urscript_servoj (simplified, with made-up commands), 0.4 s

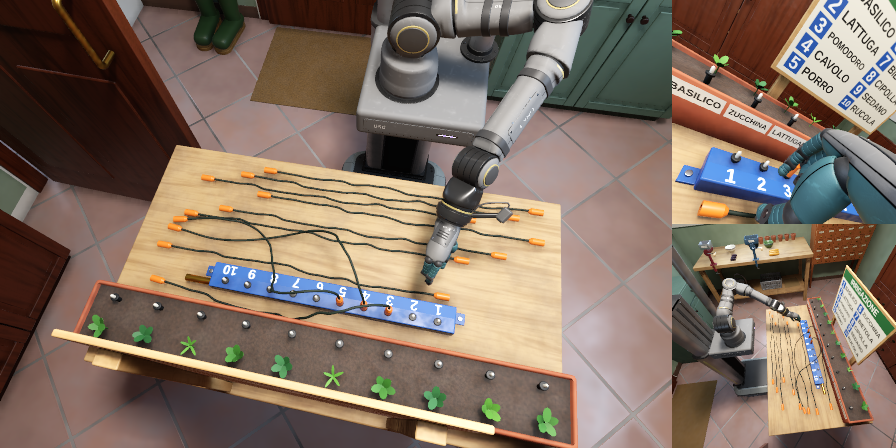R joints -91 71 -76 122 -76 -20 165, 513 123 97, 27 7 -96, 86 -46 22, 22, tips 12 16 104, 13 63 105, 6 37 62. Torso joints 581. Base. Camera 795 17 892, -40 -12 -91, -20 98 -4
servoj([-1.5829, 1.2386, -1.3287, 2.1283, -1.3329, -0.3518, 2.8844])
rq_move(187)
set_thumb([0.012, 0.016, 0.104])
set_index([0.013, 0.063, 0.105])
set_middle([0.006, 0.037, 0.062])
set_torso([0.581])
set_base([0.000, 0.000, 0.0000])

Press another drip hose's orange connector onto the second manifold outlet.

servoj([-1.5330, 1.2418, -1.2236, 2.2026, -0.8105, -0.4206, 2.7110])
rq_move(186)
set_base([0.000, 0.000, 0.0001])
